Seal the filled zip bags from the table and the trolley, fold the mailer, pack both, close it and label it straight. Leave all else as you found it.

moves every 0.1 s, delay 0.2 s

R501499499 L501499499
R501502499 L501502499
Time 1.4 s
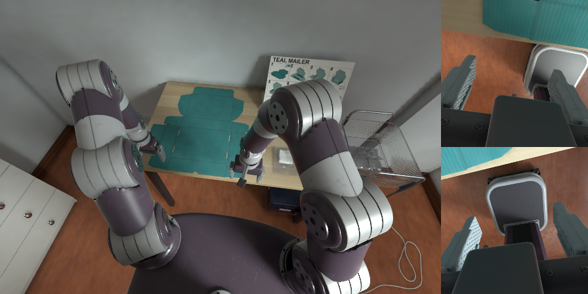C557 R525681333500600499599500484094e534559308 L426682358500600500599500484094e438563328

R501509499e500510501 L501508499e500510501
R500517499e500518500 L500516499e500518500
R500522499e500523501 L500522499e500523501
R501524499e499523502 L501524499e499524502
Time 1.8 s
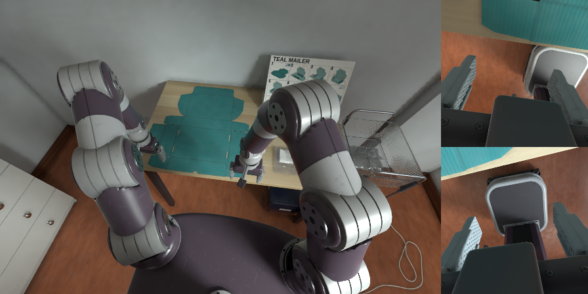C556 R525682333500600499599500484094e534559308 L426683358500600500599500484094e438564328

R501523499e500523502 L501522499e500523501
R501517499e501519498 L501516499e501519498
R501508499e501511496 L501508499e501511497
hold
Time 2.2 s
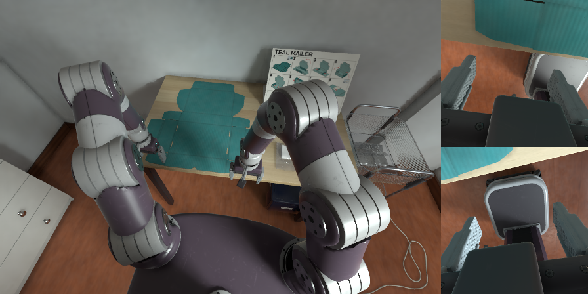C557 R525682333500600499599500484094e534559308 L426683358500600500599500484094e438564328

hold
R500500499
hold
R501500499500500500470 L501499499500500500470
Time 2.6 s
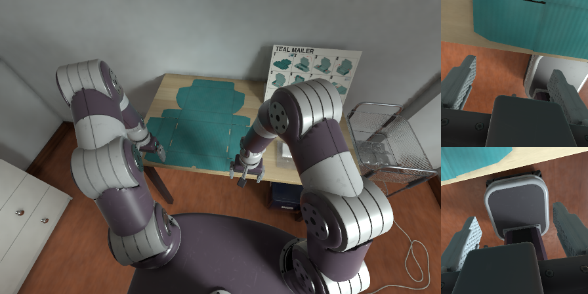C556 R525681333500600499599500484094e534559308 L426682358500600500599500484094e438563328

R513496495500494500500 L509497496500506500500
R530491491500487500500 L520495492500513500500
R540489488500483500500 L527494489500517500500
R542488487500482500500 L528494488500519500500
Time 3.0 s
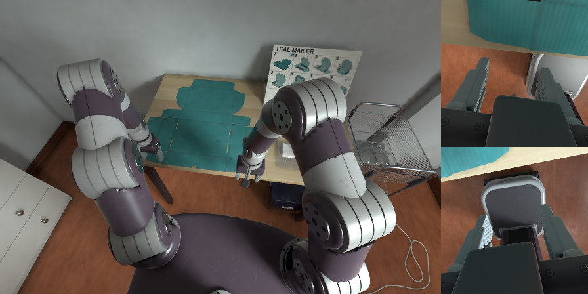C557 R531679332500600499600500493064e538557307 L430682357500600500597500475064e441562327

R541488488500481500500 L527494489500519500500
R541488488500481499500 L527494489500518500500
R542488488500482499500 L527494489500518500500
R542488488500482499500 L528494489500518499500
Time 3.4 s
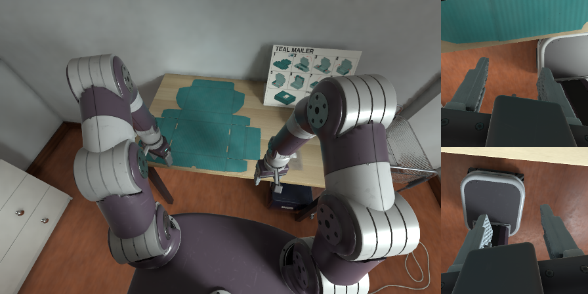C556 R548674327499600499598501521064e550551302 L442679353499600500586501449064e448558325

R542488487500481499500 L528494489500518499500
R542488487500481499500 L527494489500519499500
R542488488500482498500 L527494488500519500500
R541488488500482498500 L527494489500518500500
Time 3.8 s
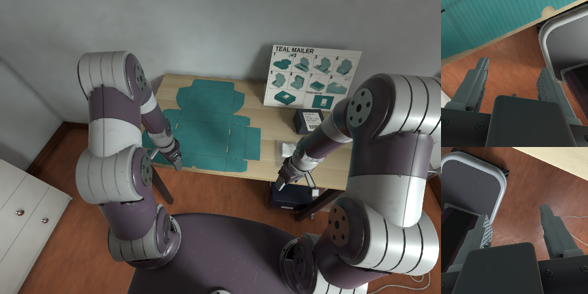C556 R565669322499600500588501547064e561547296 L454677348500600501569501427064e456555323

R541488487500481499500 L528494489499518499500
R541488488499481499500 L527494489499518499500
R542488488499482498500 L527495489500518499500
R541488487499482498500 L527495490500519499500
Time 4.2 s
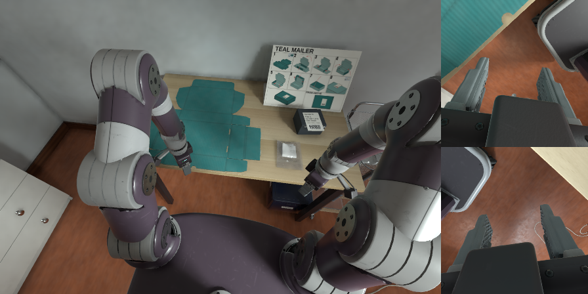C556 R583664318499600500572501570064e569544289 L465675344499600500546500411064e464552320

R541488488500481499500 L527494490500519499500
R541488488500481499500 L527494489500518499500
R541487488499482499500 L527494489500518500500
R541487487499482498500 L527494490500518500500
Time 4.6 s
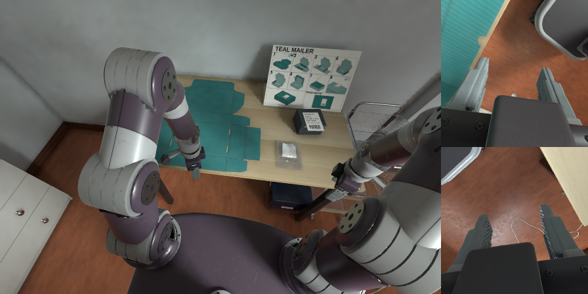C556 R600659313499600500550500587064e576543284 L477673340500600501520501402064e471550316

R529491490500487499500 L519496493499513499500
R512496495500494499500 L507498496
L500499499500501499500
hold
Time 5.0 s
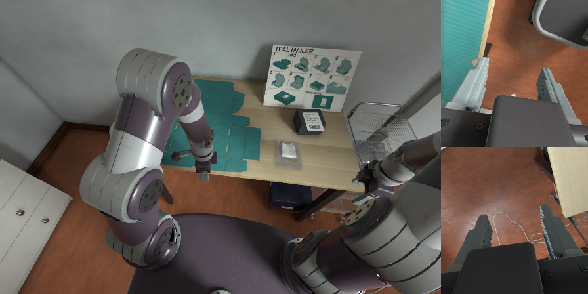C556 R612656310499600500533500594064e580543281 L485671337499600500501500400064e476549313

hold
hold
hold
hold
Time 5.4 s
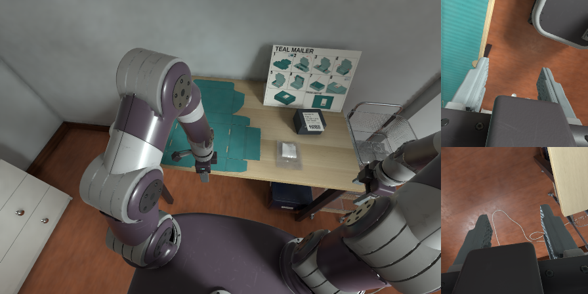C556 R612656310500600500533500594064e580543281 L485671337500600500501500400064e476549313

R499498499
L499499499
hold
hold
hold
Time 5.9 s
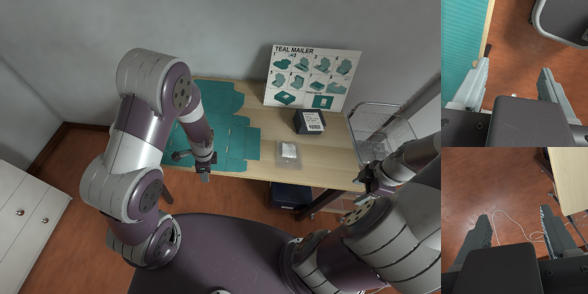C556 R612656310500600500533500594064e580543281 L485671337500600500501500400064e476549313

B501497500
B504489500
B508478500
B512468500
B515459500
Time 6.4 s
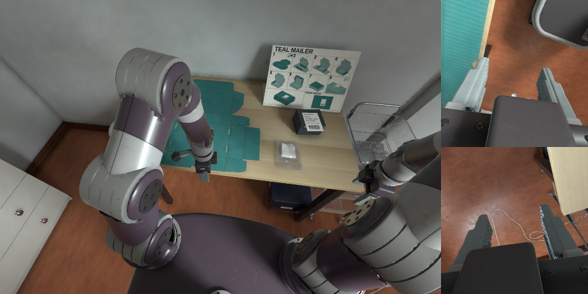C556 R613655310500600500533500594064e583543282 L486671337500600500501500400064e479549313

B518452501
B521445501
B522441500
B523439500
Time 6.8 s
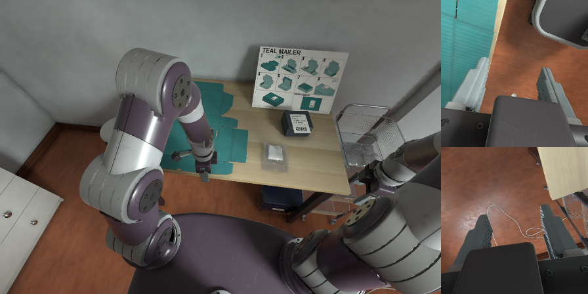C556 R612656310500600500533500594064e584543282 L486671337500600500501500400064e480549314

B523438501
B523438501
B522441500
B520446500
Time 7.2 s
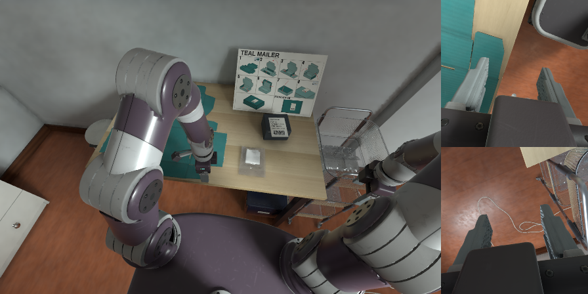C556 R612656309500600500533500594064e583543282 L485671337500600500501500400064e479549313

B518452500
B515460500
B511469500
B508478501
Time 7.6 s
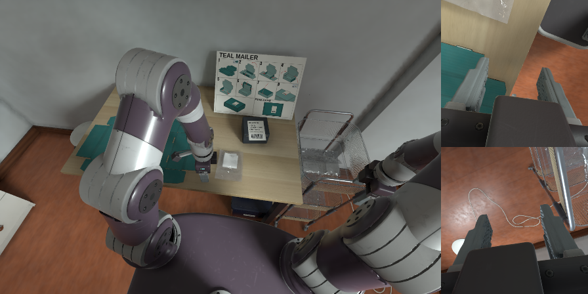C556 R611656309499600500533500594064e580543281 L485671337500600500501500400064e476549313

B504489501
hold
hold
hold
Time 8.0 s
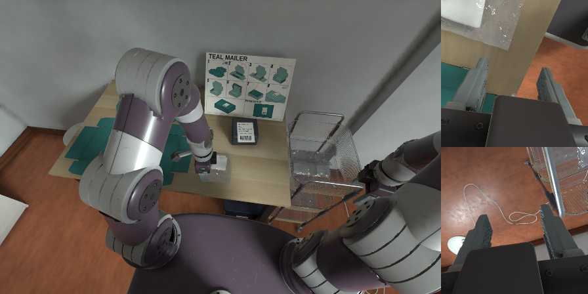C556 R611656309499600500533500594064e578543280 L484671337500600500501500400064e474549312

hold
L503501500500500500460
L515511499500502500460
L529522498500505500460
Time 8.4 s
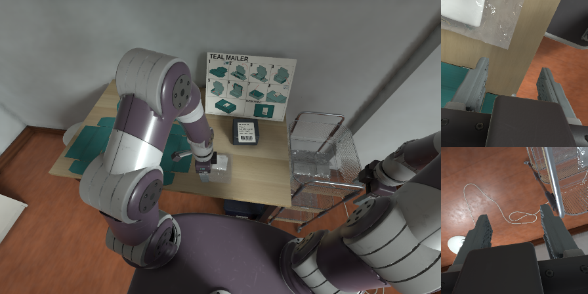C556 R612656310500600500533500594064e580543281 L485671337500600500501500400064e476549313

L536527498500506500468
L537527499500506499500
L537527498500506499500
L534527498500506499500
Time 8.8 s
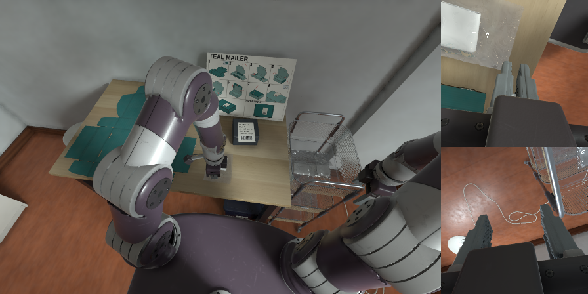C556 R612656310500600500533500594064e580543281 L498681337499600500494500400000e488559318

L520526498
L507524499
L500516499
L499509499
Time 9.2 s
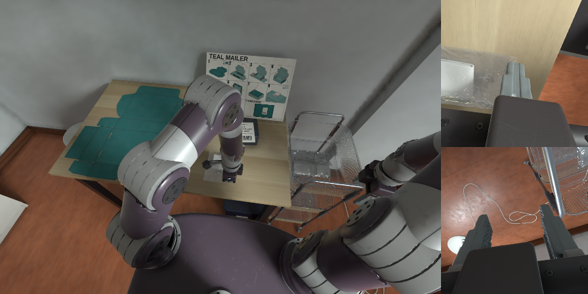C556 R612656309500600500533500594064e579543281 L509692337499600499488499401000e498570321

L499505499
L499504499
L499504500
L499505500
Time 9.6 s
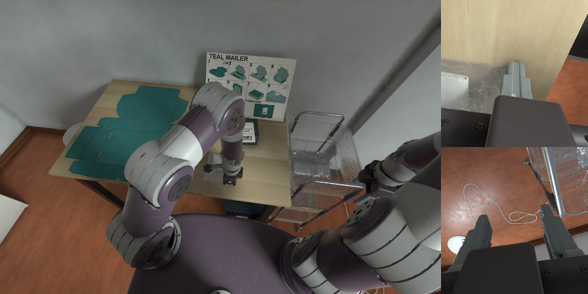C556 R612656309500600500533500594064e580543281 L509697336500600499488499401000e499573322

L499505500
L499506500
hold
hold
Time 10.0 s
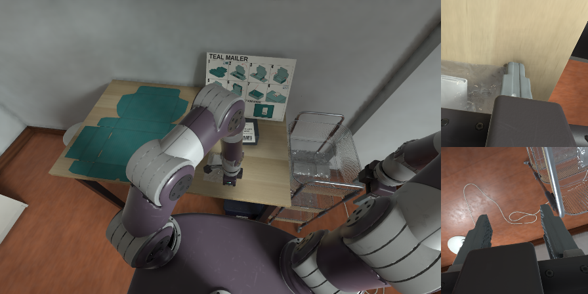C556 R612656310500600500533500594064e580543281 L510698337500600500488500401000e499574323

hold
L499499499
L498493500
L490493501
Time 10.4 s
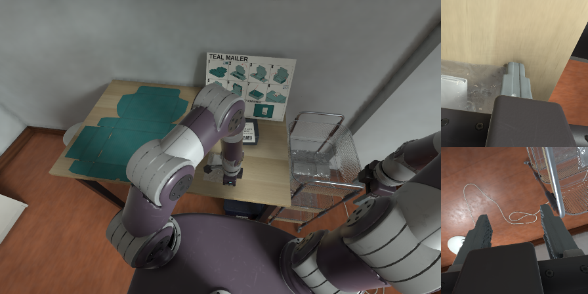C556 R612656310500600500533500594064e580543281 L509698337500600500488500401000e499573323

L482498501
L485504500
L494506500
L499506499
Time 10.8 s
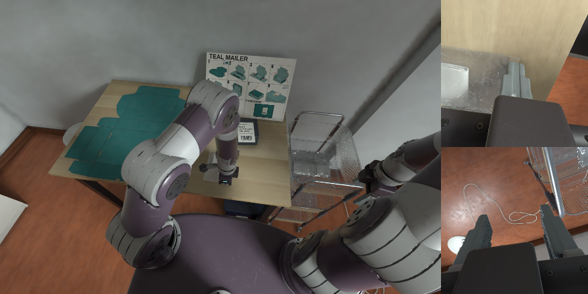C556 R612656310500600500533500594064e580543281 L505697337500600500488500401000e496572324

L499505499
hold
hold
L499499499
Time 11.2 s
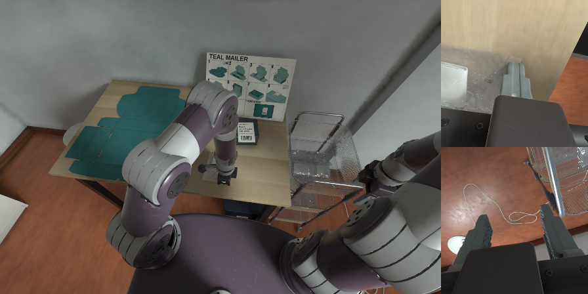C556 R612656310500600500533500594064e580543281 L504698338500600500488500401000e496573325

L497493499
L489493501
L482498502
L486504501
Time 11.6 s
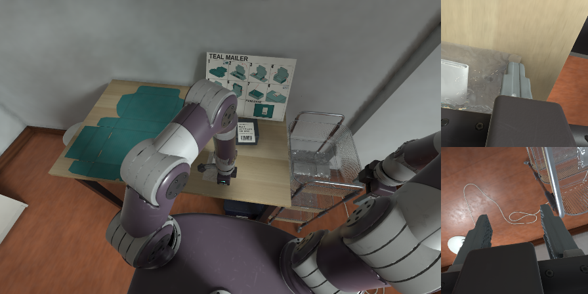C556 R612656309500600500533500594064e580543281 L502696337500600500488500401000e494571324

L494506500
L499506499
L500505499
hold
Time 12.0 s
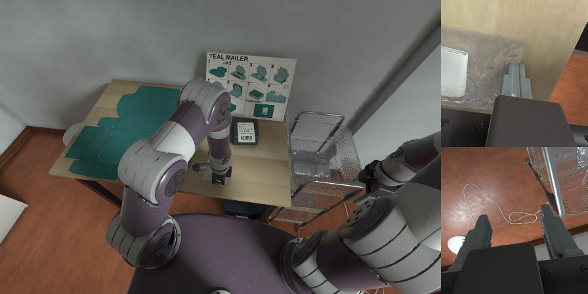C556 R612656310500600500533500594064e580543281 L499698338500600500488500401000e492572326

hold
L499499499
L497493499
L490493501
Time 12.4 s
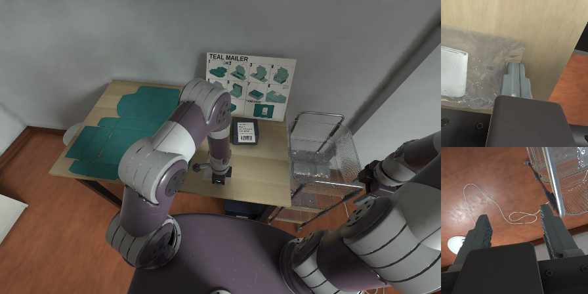C556 R612656310500600500533500594064e580543281 L499698338500600500488500401000e492572326

L482498502
L486504501
L494506500
L499506500
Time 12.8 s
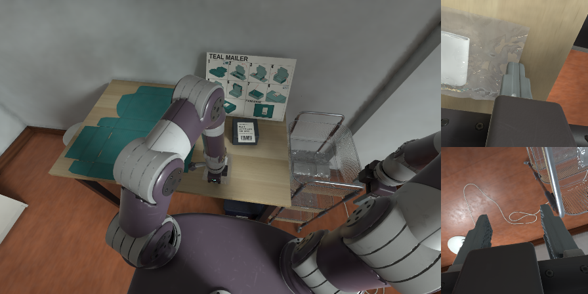C556 R612656310500600500533500594064e580543281 L494697339500600500488500401000e488571327

L499505500
L499505499
hold
L499499499
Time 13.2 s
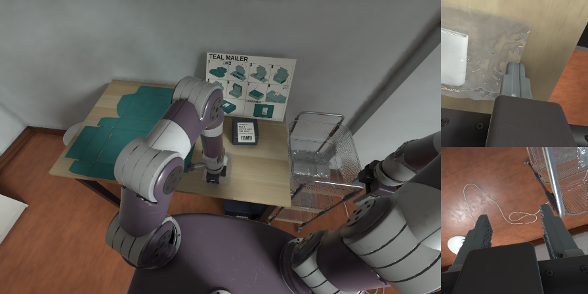C556 R612656310500600500533500594064e580543282 L494698339500600500488500401000e488572328

L498493500
L490493501
L482498502
L485504501
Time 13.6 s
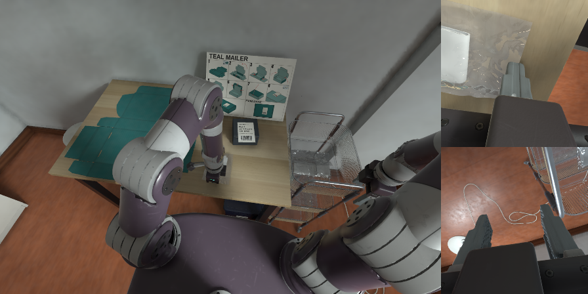C556 R612656309500600500533500594064e580543281 L492696339500600500488500401000e486570327

L494506500
L499506500
L500505499
hold
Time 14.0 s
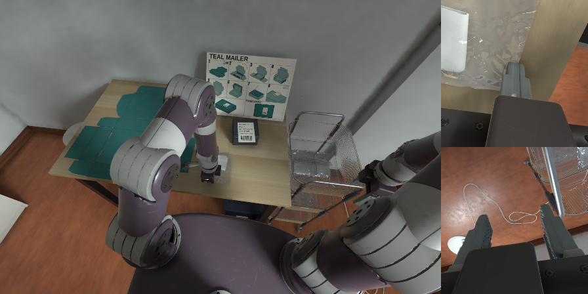C556 R612656310500600500533500594064e580543281 L489698340500600500488500401000e484572329

hold
L499499499
R499499500 L498493500
L490493501
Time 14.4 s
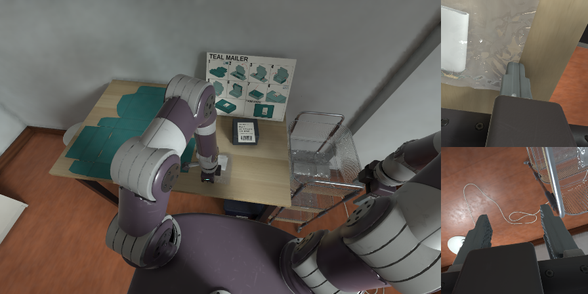C556 R612656310500600500533500594064e580543281 L489698340500600500488500401000e484572329

L482497502
L486500501
hold
hold
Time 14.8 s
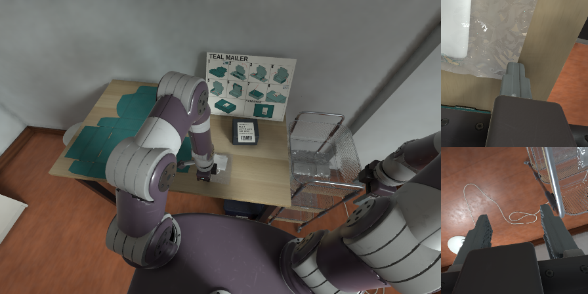C556 R612656309500600500533500594064e580543281 L484696340500600500488500401000e480570329

hold
L499503499
Re500499500 L499507500e499508499
L499507500e500508498
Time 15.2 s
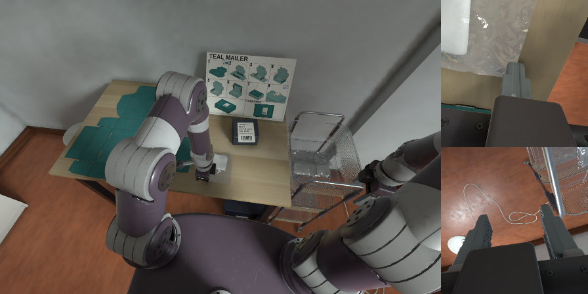C556 R612656309500600500533500594064e580543281 L484697340500600500488500401000e480571330

Re500500500 L499504500e499505498
L499505499
hold
L499499499
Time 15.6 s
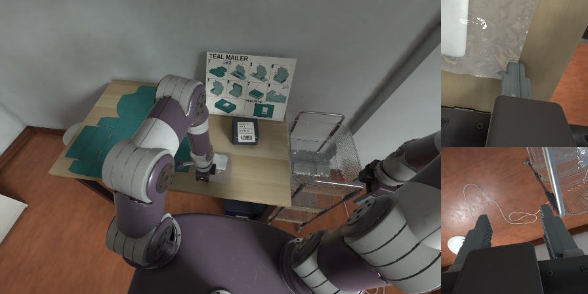C556 R612655310500600500533500594064e580542281 L484697341500600500488500401000e480572329

L499490499
L499472500
L498460499500499500500
L492468499500492500500
